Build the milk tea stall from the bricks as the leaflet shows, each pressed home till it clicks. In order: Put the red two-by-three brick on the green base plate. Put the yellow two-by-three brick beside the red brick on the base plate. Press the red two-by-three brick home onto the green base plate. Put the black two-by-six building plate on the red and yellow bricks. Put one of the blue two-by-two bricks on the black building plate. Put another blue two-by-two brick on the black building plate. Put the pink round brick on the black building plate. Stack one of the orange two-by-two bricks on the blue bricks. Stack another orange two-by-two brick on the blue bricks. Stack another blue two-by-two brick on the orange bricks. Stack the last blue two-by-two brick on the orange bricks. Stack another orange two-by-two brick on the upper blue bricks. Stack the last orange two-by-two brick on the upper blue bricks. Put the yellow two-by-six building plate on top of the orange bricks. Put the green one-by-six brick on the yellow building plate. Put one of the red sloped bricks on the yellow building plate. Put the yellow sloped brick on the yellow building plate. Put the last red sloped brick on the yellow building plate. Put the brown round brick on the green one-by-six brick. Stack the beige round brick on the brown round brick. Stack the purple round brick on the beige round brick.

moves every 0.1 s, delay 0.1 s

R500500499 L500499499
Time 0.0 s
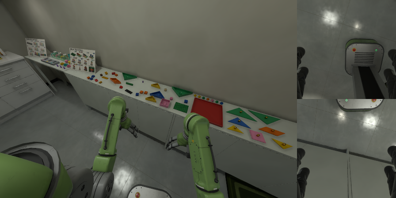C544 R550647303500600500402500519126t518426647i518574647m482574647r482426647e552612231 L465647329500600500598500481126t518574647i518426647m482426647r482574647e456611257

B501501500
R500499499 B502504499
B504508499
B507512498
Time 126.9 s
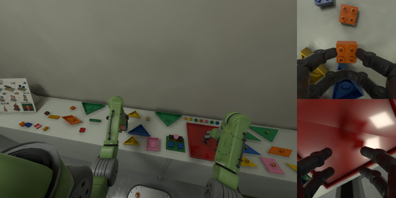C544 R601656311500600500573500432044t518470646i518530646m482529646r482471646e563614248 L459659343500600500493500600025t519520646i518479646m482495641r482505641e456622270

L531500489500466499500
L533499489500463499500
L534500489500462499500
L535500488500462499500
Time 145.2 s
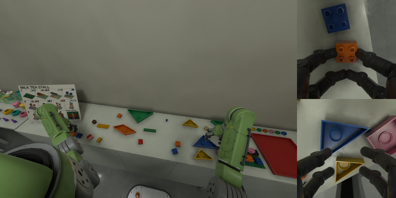C544 R601648312500600500573500432044t518470646i518530646m482529646r482471646e564609249 L357671339499600500455500411025t519520646i518479646m482495641r482505641e414612287

L501485499
L501480499
L501477499
L501478499
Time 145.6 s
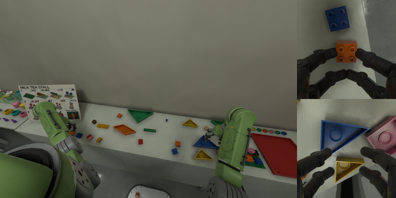C544 R601648311500600500573500432044t518470646i518530646m482529646r482471646e564609249 L357665339499600500455500411025t519520646i518479646m482495641r482505641e414610287

L500482499
L500488498
hold
hold
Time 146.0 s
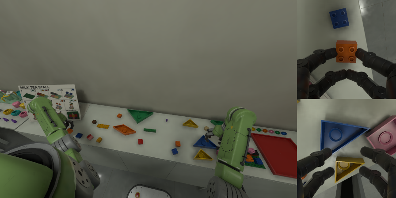C544 R601648312500600500573500432044t518470646i518530646m482529646r482471646e564609249 L357658339499600500455500411025t519520646i518479646m482495641r482505641e413607287

hold
hold
B500498500
B500493500
B500485500
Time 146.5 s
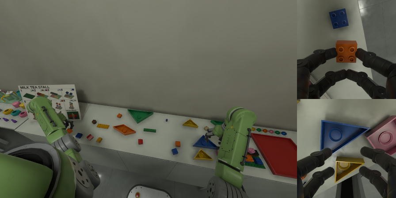C544 R601647311500600500573500432044t518470646i518530646m482529646r482471646e564609249 L357658339500600500455500411025t519520646i518479646m482495641r482505641e414606287

B500477500
B500470500
B500463500
B500456500
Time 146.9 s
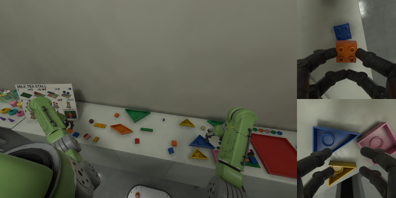C544 R602647311500600500573500432044t518470646i518530646m482529646r482471646e565609248 L358658339500600500455500411025t519520646i518479646m482495641r482505641e415607287

L501499499 B500450500
B501444500
B501440500
B500435500
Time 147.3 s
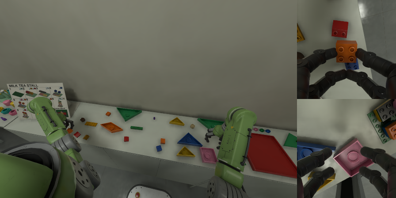C544 R602647311500600500573500432044t518470646i518530646m482529646r482471646e565609249 L358658339500600500455500411025t519520646i518479646m482495641r482505641e414606287

B500432499
B500430499
B500429500
B500427500
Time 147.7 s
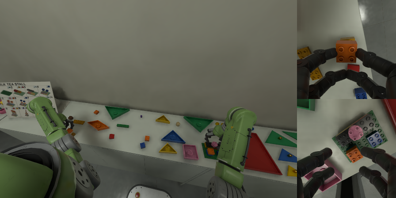C544 R601648311500600500573500432044t518470646i518530646m482529646r482471646e564609249 L357658339499600500455500411025t519520646i518479646m482495641r482505641e414606287

B501428500
B501429500
B500431500
B500433500
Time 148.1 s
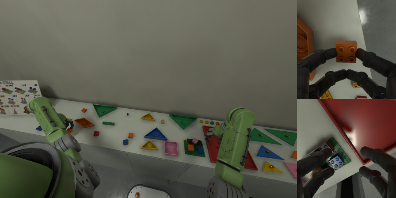C544 R601648312500600500573500432044t518470646i518530646m482529646r482471646e564609249 L357658339499600500455500411025t519520646i518479646m482495641r482505641e413606287

B500437500
B501441500
B500447500
B500453500
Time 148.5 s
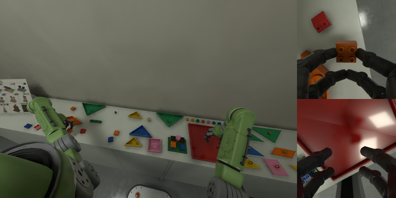C544 R601648312499600500573500432044t518470646i518530646m482529646r482471646e563609249 L357657339499600500455500411025t519520646i518479646m482495641r482505641e412607288

B500459500
B501466500
B500473500
B500481500
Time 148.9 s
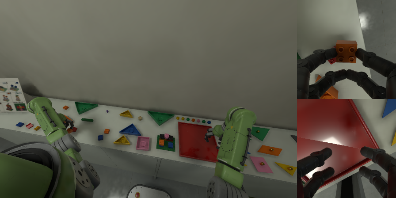C544 R601648312499600500573500432044t518470646i518530646m482529646r482471646e563609249 L357657339499600500455500411025t519520646i518479646m482495641r482505641e412606287

B500488500
hold
hold
hold
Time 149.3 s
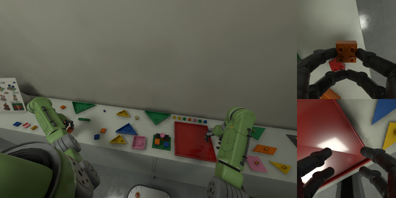C544 R600648312499600500573500432044t518470646i518530646m482529646r482471646e563609249 L356657339499600500455500411025t519520646i518479646m482495641r482505641e412607287

hold
hold
hold
L505489499500503500500
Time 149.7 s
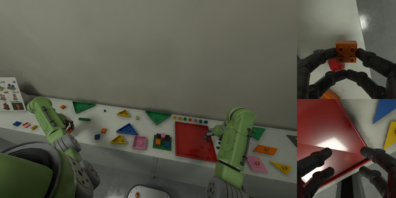C544 R601647311500600500573500432044t518470646i518530646m482529646r482471646e564609249 L357658339500600500455500411025t519520646i518479646m482495641r482505641e414606287

L509480500500507500500
L520476502500513500500
L535478504500518500500
L549485506500522500500
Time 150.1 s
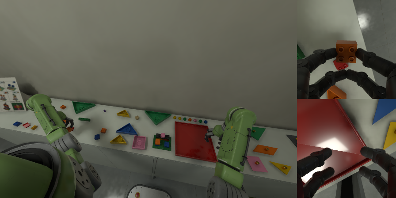C544 R601648312500600500573500432044t518470646i518530646m482529646r482471646e564609249 L361652340499600500446500416025t519520646i518479646m482495641r482505641e416605287

L558493507499524500500
L561498508499525499500
Re500501501 L561500508499526499500e531502491
L561500508499526499500
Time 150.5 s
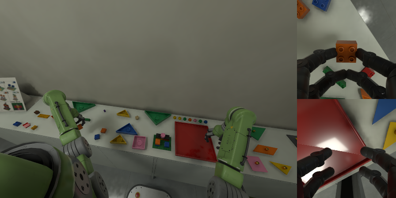C544 R601648312500600500573500432044t518470646i518530646m482529646r482471646e564609249 L383648343498600501421499439025t519520646i518479646m482495641r482505641e429607284

L561500508499525499500
L561501508500525499500
L561501508500525499500
L561500508499526499500
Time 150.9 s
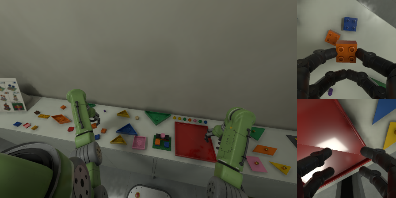C544 R601648312500600500573500432044t518470646i518530646m482529646r482471646e564610249 L409648347498600501404499471025t519520646i518479646m482495641r482505641e441609279

L561499508499526499500
L561500507499525499500
L561500505500525499500
L560500500500525499500
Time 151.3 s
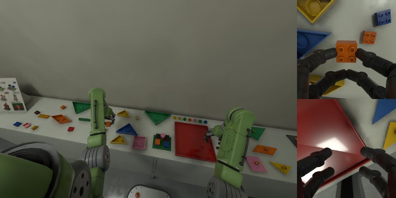C544 R601648312500600500573500432044t518470646i518530646m482529646r482471646e563610249 L434649350498600500400498508025t519520646i518479646m482495641r482505641e449609278

L560500494500525499500
L560500487500526499500
L559500481499526499500
L557500478499525499500e513505488
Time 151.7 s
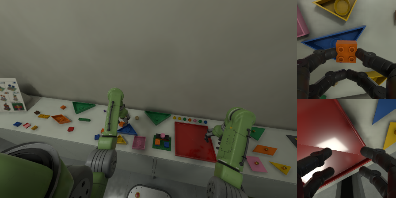C544 R601648311500600500573500432044t518470646i518530646m482529646r482471646e563610249 L460649348498600501410498544025t519520646i518479646m482495641r482505641e456610274

L556500477499525499500i501540479m500522487
L556501476499525499500
L556500476499525499500
L556501476499525499500
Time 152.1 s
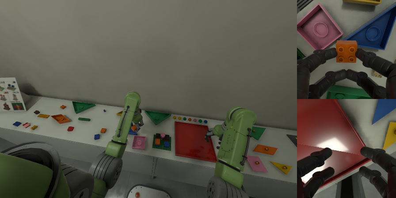C544 R601647312500600500573500432044t518470646i518530646m482529646r482471646e563609249 L484648339498600501432499574025t519520646i518479646m482495641r482505641e462610270

L556500476500525499500
L556500476500526499500
L556500476499526499500
L556500477499525499500
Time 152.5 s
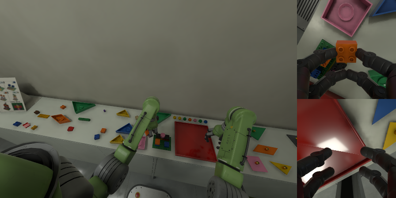C544 R601647312500600500573500432044t518470646i518530646m482529646r482471646e563609249 L508648329498600501464499593025t519520646i518479646m482495641r482505641e468611268

L555502477499524499500
L549508479499522499500e521499502
L540515483500520499500e517501501
L526519489500516498500
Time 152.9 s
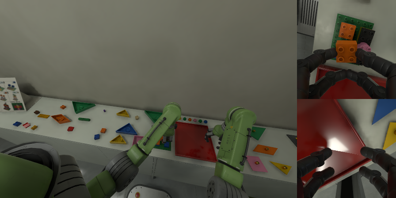C544 R601648312500600500573500432044t518470646i518530646m482529646r482471646e563609249 L530650320498600500498500600025t519520646i518479646m482495641r482505641e477610269

L514520493500512498500
L505516497500507499500
L501512499500504499500
L500506499
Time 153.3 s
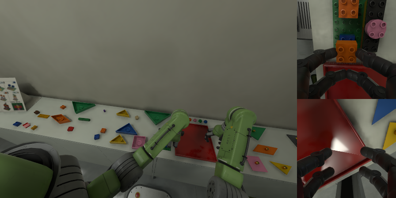C544 R601647312500600500573500432044t518470646i518530646m482529646r482471646e563609249 L538658316499600500516500599025t519520646i518479646m482495641r482505641e480613269

hold
Li501540479
Li501540479
Li501540479
Li501540478
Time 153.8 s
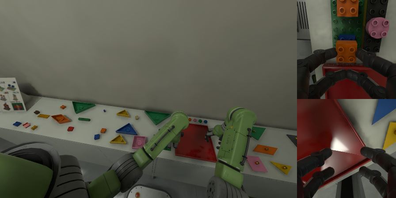C544 R601647312500600500573500432044t518470646i518530646m482529646r482471646e563609249 L538659316500600500518500598025t519520646i518479646m482495641r482505641e480615269

L498499500
L496499500
hold
L498500499
hold
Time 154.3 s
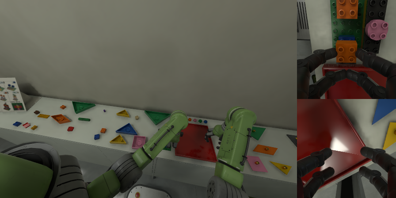C544 R601647312500600500573500432044t518470646i518530646m482529646r482471646e563609249 L538659317500600500518500598025t519520646i518479646m482495641r482505641e480615269

hold
L499503500
L498507500
L498508499
L498507499
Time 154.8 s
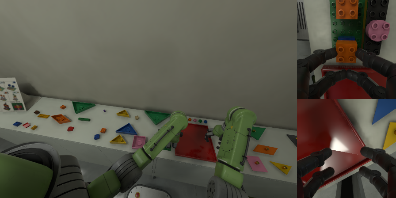C544 R601647312500600500573500432044t518470646i518530646m482529646r482471646e563609249 L537661317500600500518500598025t519520646i518479646m482495641r482505641e480616269

L499506499501500500500
L499503499
L499501498
Li501540478
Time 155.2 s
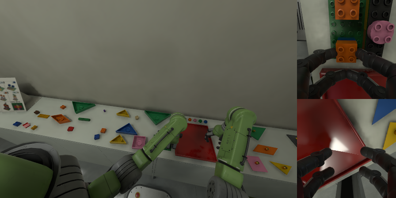C544 R601647312500600500573500432044t518470646i518530646m482529646r482471646e563609249 L537664317500600501518500598025t519520646i518479646m482495641r482505641e479617269

L500500499i501540478
L501500500i501540478
L500500501i501540478
L498500501t499473488i501540478
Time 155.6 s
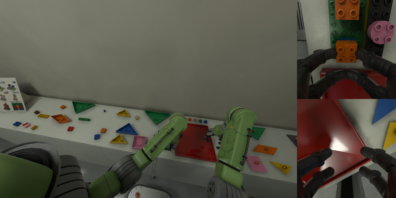C544 R601647312500600500573500432044t518470646i518530646m482529646r482471646e563609249 L538664317500600501518500598025t519520646i518479646m482495641r482505641e479617269

L497501500i501540478
L497501499i501540478
Li501540478
L499502499i501540479
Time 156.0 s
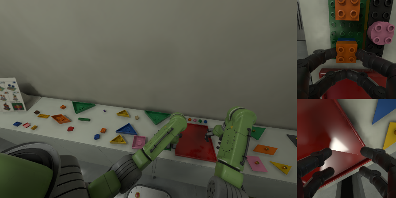C544 R601648312499600500573500432044t518470646i518530646m482529646r482471646e563609249 L537664317500600501518499598025t518520646i518479646m482495641r482505641e479617269

L499504499i501540479
L499506498i501540479
L499508499i501540479
L499509499
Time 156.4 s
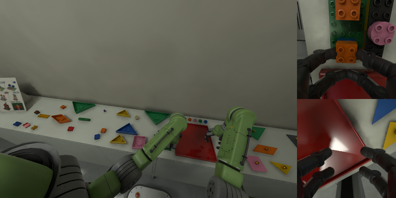C544 R601647312500600500573500432044t518470646i518530646m482529646r482471646e563609249 L538664317500600501517499598025t518520646i518479646m482495641r482505641e479618269

L499509499
L499510498
L499510498
hold
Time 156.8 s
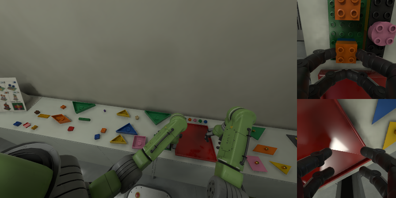C544 R601647312500600500573500432044t518470646i518530646m482529646r482471646e564609250 L538665318499600501517499598025t518520646i518479646m482495641r482505641e480618269

hold
L499505498t500486495i500522492m500512494r500488494
L499500498t500501500i500501500m500501500r500499500
L499500499i500499500m500499500r500501500
L499500499t500501500i500499500m500499500r500501500
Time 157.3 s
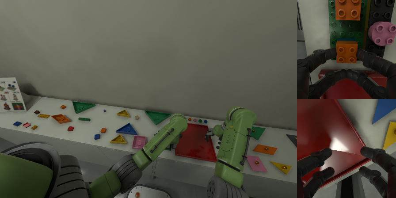C544 R601647312500600500573500432044t518470646i518530646m482529646r482471646e563609249 L538665317499600501518499598027t518521646i518479646m482495641r482506642e480618269

Lt500501500i500499500m500499500r500501500
Lt500502500i500498500m500498500r500502500
Lt500508500i500492500m500485502r500515502
L499499499t500510500m500482503r500517503
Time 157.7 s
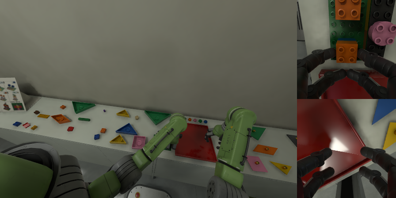C544 R601647312500600500573500432044t518470646i518530646m482529646r482471646e563609249 L537665317499600501518500598031t518523646i518476646m482493642r482508642e479618268

L499496499t500506501i500496501m500483504r500516504
L499492500t500500501m500489503r500510503
L499487499i500501500r500506501
L497483500500498500500m500497501
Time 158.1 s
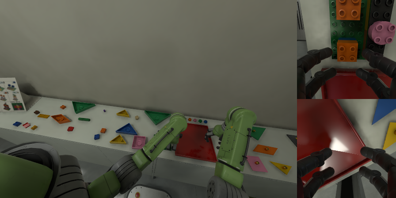C544 R601647312500600500573500432044t518470646i518530646m482529646r482471646e563609249 L537663317500600501518499598045t518531647i518470647m482475646r482525646e479617268

L485480504500488500500r500502500
L471480509500476500500
L458486513500468500500m500499500
L449493516499463500500e478496495
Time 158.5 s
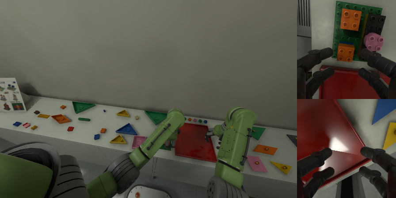C544 R601648312499600500573500432044t518470646i518530646m482529646r482471646e563609249 L532656319500600501500499600042t518529647i518471646m482472647r482528646e476613268

L446498518499460500500e478500495
L446499519500460500500e481502496
L447500518500460501500e483502496
L447500517500460501500e486502498
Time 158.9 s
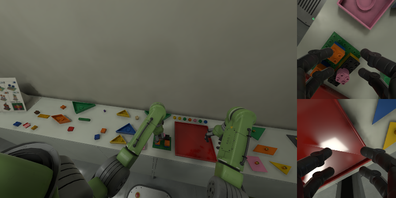C544 R601648312499600500573500432044t518470646i518530646m482529646r482471646e563609249 L510654327501600500447500585042t518529647i518471646m482471647r482529646e467612266

L446500518500460501500e487502499
L446500517500460501500e489502501
L446499516501460501500e490501502
L445499513501460501500e490500501
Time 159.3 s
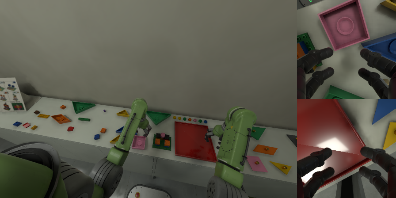C544 R601647312499600500573500432044t518470646i518530646m482529646r482471646e563609249 L491654333500600500412500548042t518529647i518471646m482471647r482529646e461613265

L445499509500460501500e490501501
L445499504500461500500e490501500
L444500500501461500500e490501497
L443500496501460501500e490502497
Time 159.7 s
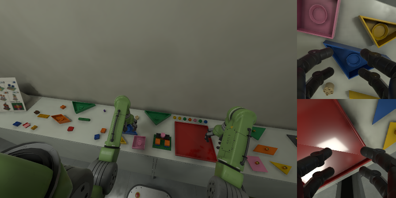C544 R601647312500600500573500432044t518470646i518530646m482529646r482471646e563609249 L465654339501600500401501484042t518529647i518471646m482471647r482529646e457613265

L444500494500460501500e491501498
L445499493500461501500e491499501
L445499494500461501500e490501504
L444500494500460501500e488500506
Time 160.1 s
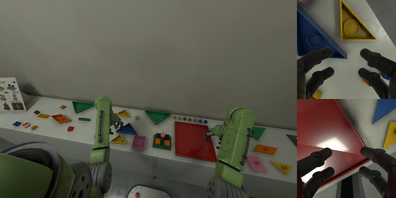C544 R601647312500600500573500432044t518470646i518530646m482529646r482471646e564609249 L441654337501600500427501432042t518529647i518471646m482471647r482529646e452613264

L444500494500460501500e487497508
L445499494500461501500e486497509
L451503494500465501500
L458507495500469501500
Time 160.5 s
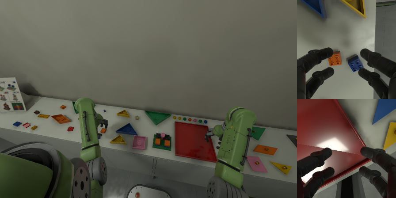C544 R601647312500600500573500432044t518470646i518530646m482529646r482471646e564609249 L418654335501600500477500403042t518529647i518471646m482471647r482529646e447612267

L470512497500476501500
L480514498501482501500
L490513498501489501500
L497509499501494501500
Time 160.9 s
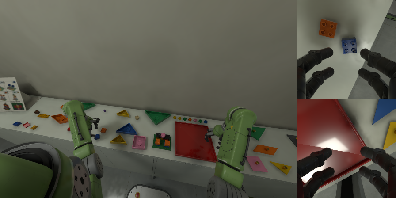C544 R601647312500600500573500432044t518470646i518530646m482529646r482471646e564609249 L404658334501600500514500401042t518529647i518471646m482471647r482529646e443613269

L500505499
hold
hold
hold
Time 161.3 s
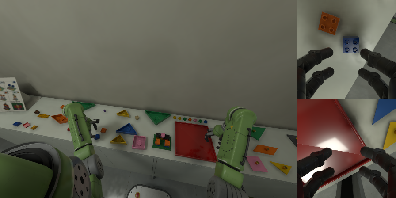C544 R601647312500600500573500432044t518470646i518530646m482529646r482471646e564609249 L403661334500600501520501402042t518529647i518471646m482471647r482529646e442614269

hold
hold
L501499499
hold
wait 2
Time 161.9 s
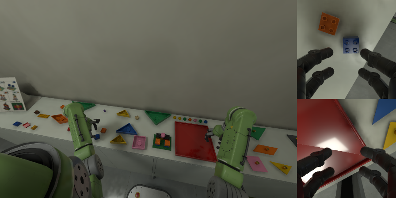C544 R601647312500600500573500432044t518470646i518530646m482529646r482471646e564609249 L403661334500600501520501402042t518529647i518471646m482471647r482529646e443614269

L501507495499497500500
L502513491499495500500
L502516493
L500514497
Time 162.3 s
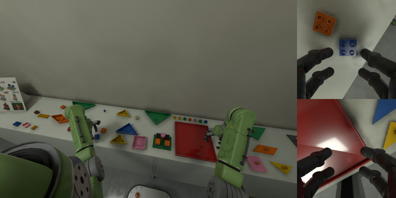C544 R601647312500600500573500432044t518470646i518530646m482529646r482471646e564609249 L404665332500600500524500403042t518529647i518471646m482471647r482529646e443615268

L500512498
L500509499
L500506499
L500503499
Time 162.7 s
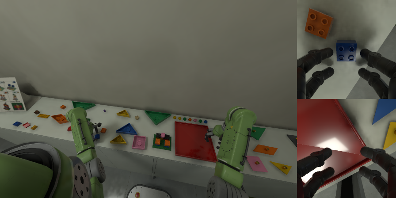C544 R601647312500600500573500432044t518470646i518530646m482529646r482471646e564609249 L404670331500600499524500403042t518529647i518471646m482471647r482529646e444618267

L500501499
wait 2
Lt500496499i500502500m500503500r500498500
L500500499500499500500t500491499i500508500m500508500r500492500
Lt500487500i500512500m500512500r500488500
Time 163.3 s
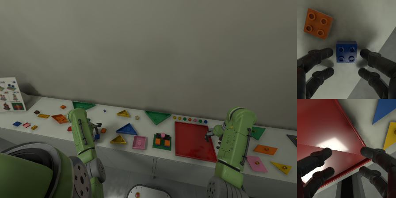C544 R601647312500600500573500432044t518470646i518530646m482529646r482471646e564609249 L404671331500600500524500403042t518528647i518471646m482471647r482528646e444618267

Li500511500m500511500r500488500
Lt500496499i500507498m500507498r500493498
Lt500486493i500522490m500519491r500482491
Lt501477488i500535482m500529484r500472484
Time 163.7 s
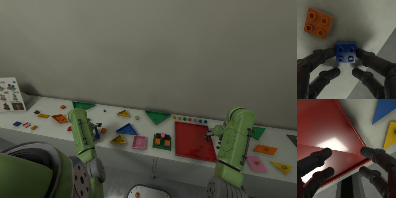C544 R601647312500600500573500432044t518470646i518530646m482529646r482471646e564609249 L404671332500600500525500403028t518520648i518477648m482483646r482517646e444618267

Lt501475488i500535482m500526485
Lt500474487i500536482r500482490
Li500536481m500518489r500482490
L501498499
